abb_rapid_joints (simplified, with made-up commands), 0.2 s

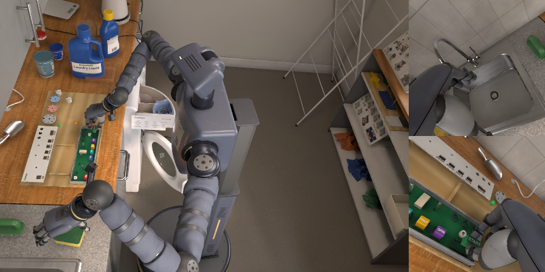R joints 60 73 -90 132 22 -66 85, 440 -278 69, 5 -1 -100, 99 -13 5, 3, tips 15 33 124, 16 58 126, 7 44 72, -10 40 64, -22 39 58. L joints 81 72 -42 108 79 -98 29, 489 388 402, 0 0 -100, -100 0 0, 96, tips 15 12 123, 21 -106 124, 4 -106 125, -13 -107 122, -28 -104 102. Torso joints 826. Base. Camera 323 920 1431, -21 -62 -76, -98 17 13
T_ROB_R: MoveAbsJ [60.1,72.7,-89.8,131.9,22.4,-66.2,84.6], v10, fine, tool0;
T_ROB_R: g_MoveTo 3.0;
T_ROB_R: Set_thumb [15.0,33.0,124.2];
T_ROB_R: Set_index [15.7,58.3,125.9];
T_ROB_R: Set_middle [6.6,43.7,71.5];
T_ROB_R: Set_ring [-9.5,40.1,63.6];
T_ROB_R: Set_little [-21.7,39.0,57.5];
T_ROB_L: MoveAbsJ [81.2,72.2,-41.7,107.7,79.1,-97.6,29.2], v10, fine, tool0;
T_ROB_L: g_MoveTo 96.0;
T_ROB_L: Set_thumb [15.1,12.0,123.1];
T_ROB_L: Set_index [21.1,-105.7,124.2];
T_ROB_L: Set_middle [4.0,-106.2,125.3];
T_ROB_L: Set_ring [-12.5,-106.9,121.5];
T_ROB_L: Set_little [-28.1,-104.4,102.2];
Set_torso [825.8];
Set_base [0.0,0.0,0.0];

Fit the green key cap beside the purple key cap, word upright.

T_ROB_R: MoveAbsJ [60.7,71.0,-93.3,131.1,19.5,-66.3,87.2], v100, fine, tool0;
T_ROB_R: g_MoveTo 0.0;
T_ROB_R: Set_thumb [15.2,35.3,123.5];
T_ROB_R: Set_index [15.8,56.0,124.9];
T_ROB_R: Set_middle [6.5,43.6,72.3];
T_ROB_R: Set_ring [-9.6,40.1,63.5];
T_ROB_R: Set_little [-21.5,39.0,57.4];
T_ROB_L: MoveAbsJ [81.4,72.1,-41.7,107.6,79.1,-97.7,29.2], v10, fine, tool0;
Set_torso [824.8];
